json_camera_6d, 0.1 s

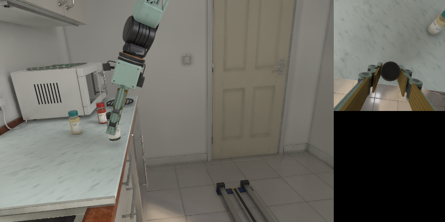R -199 53 758, -32 91 25, -8 -29 95, 42. Camera 346, -6 -95 -30
{"arm": {"position": [-0.199, 0.053, 0.758], "rotation": [-0.945, -0.280, -0.170, -0.085, -0.291, 0.953], "gripper": 0.042}}

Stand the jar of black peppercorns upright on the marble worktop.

{"arm": {"position": [-0.200, 0.048, 0.754], "rotation": [-0.945, -0.279, -0.169, -0.085, -0.290, 0.953], "gripper": 0.032}}
